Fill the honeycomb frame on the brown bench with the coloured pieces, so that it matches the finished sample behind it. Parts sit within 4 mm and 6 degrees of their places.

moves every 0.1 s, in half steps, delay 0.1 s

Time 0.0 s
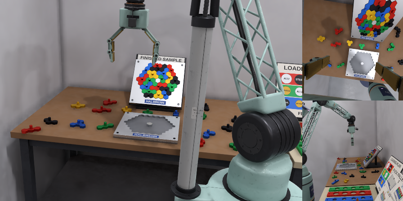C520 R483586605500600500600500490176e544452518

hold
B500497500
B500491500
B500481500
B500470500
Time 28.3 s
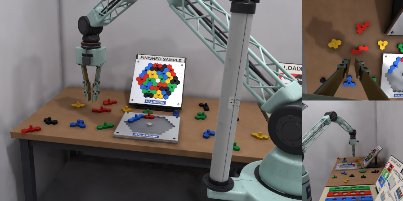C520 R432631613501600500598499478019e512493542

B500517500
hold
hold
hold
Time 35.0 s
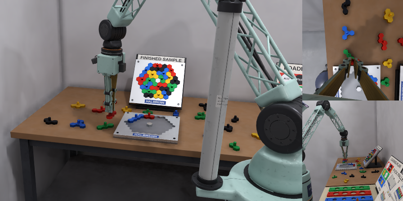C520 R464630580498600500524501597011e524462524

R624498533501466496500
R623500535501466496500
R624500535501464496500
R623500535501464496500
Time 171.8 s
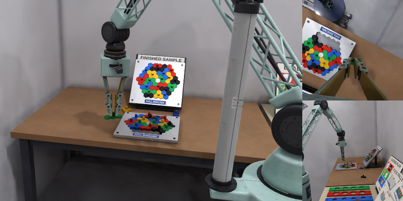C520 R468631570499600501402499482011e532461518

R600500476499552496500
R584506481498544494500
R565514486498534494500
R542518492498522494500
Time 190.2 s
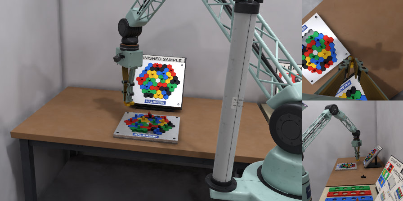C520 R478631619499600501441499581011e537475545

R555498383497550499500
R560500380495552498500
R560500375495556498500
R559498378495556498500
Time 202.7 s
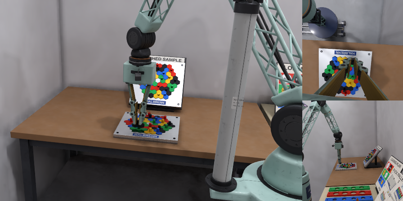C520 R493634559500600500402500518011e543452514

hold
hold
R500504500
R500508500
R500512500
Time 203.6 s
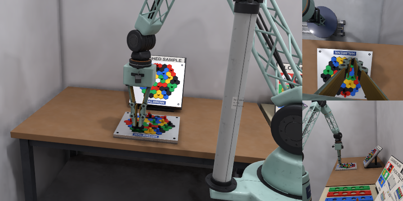C520 R493636559500600500402500518011e542454515

R500512500
R500512500
R500510500
R500512500
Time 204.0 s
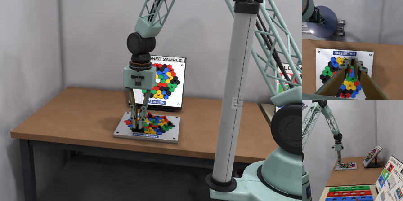C520 R493639559500600500402500518011e541455517

R500510500
R500510500
R500508500
R500508500
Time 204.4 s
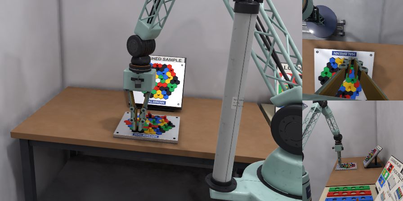C520 R493641559500600500402500518011e539456518

hold
R500502500
hold
hold
R500502500500500500510
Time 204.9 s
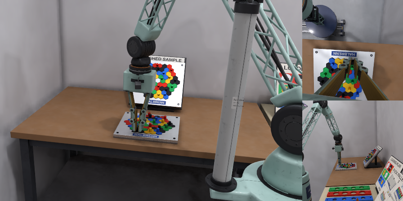C520 R493642559500600500402500518011e539457518

R500502500500500500508
hold
hold
hold
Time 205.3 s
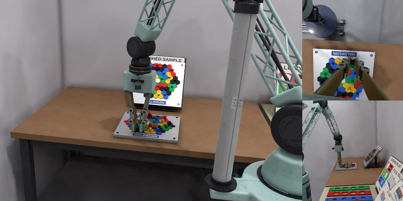C520 R493642559500600500402500518019e539457518

hold
R500478500
R501454502
R507432508
R513424519500500500540
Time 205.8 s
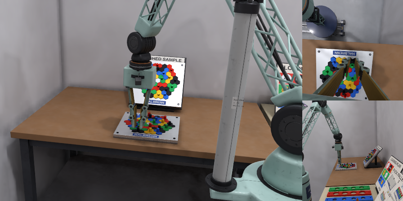C520 R493636559500600501402500518019e541454516

R525410540498500501540
R537400563497500499540
R554406587499500498540
R560420600499500498540
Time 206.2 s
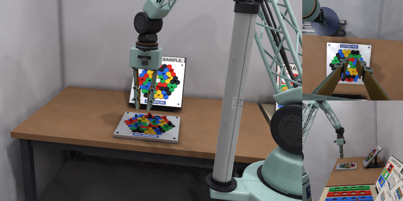C520 R499617569499600500402499518041e553446512

R558436592499500498540
R545448575501500497540
R529468547503500497533
R518488528
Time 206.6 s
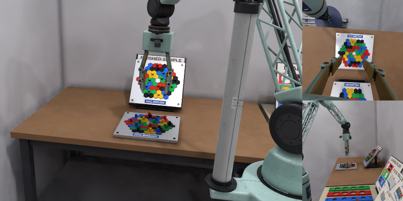C520 R510605586498600499402499518098e565444515

R507502514
R504502505501500497500
hold
R500500500
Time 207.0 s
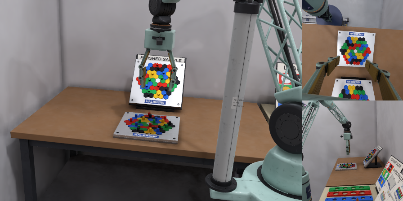C520 R511604588499600500402500518109e566444516

hold
hold
hold
hold
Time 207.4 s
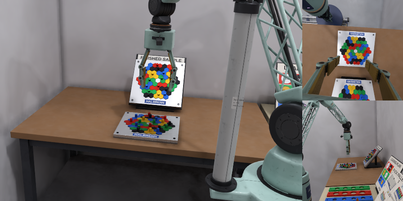C520 R511604588500600500402500518109e566444516

hold
hold
hold
hold
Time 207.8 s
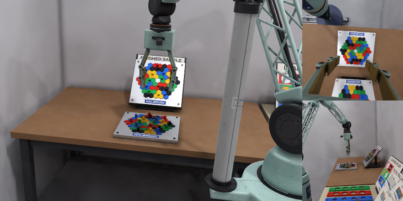C520 R511604588500600500402500518109e566444516

done
